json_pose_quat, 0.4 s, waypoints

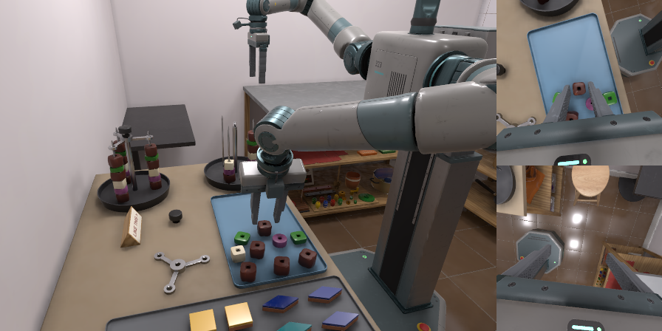R 408 -443 237, 0 0 -100, 0 -100 0, 128. L 577 239 52, -4 -32 -95, -99 11 0, 41. Base. Camera 775 837 496, -23 -87 -44, -97 25 1
{"right": {"position": [0.408, -0.443, 0.237], "rotation": [0.001, -1.000, 0.000, 0.001], "gripper": 0.128}, "left": {"position": [0.577, 0.239, 0.052], "rotation": [0.123, 0.656, -0.736, 0.110], "gripper": 0.041}, "base": [0.000, 0.000, 0.000]}

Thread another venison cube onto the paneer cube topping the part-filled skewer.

{"right": {"rotation": [0.002, -1.000, 0.000, 0.001]}, "left": {"position": [0.577, 0.239, 0.043]}}
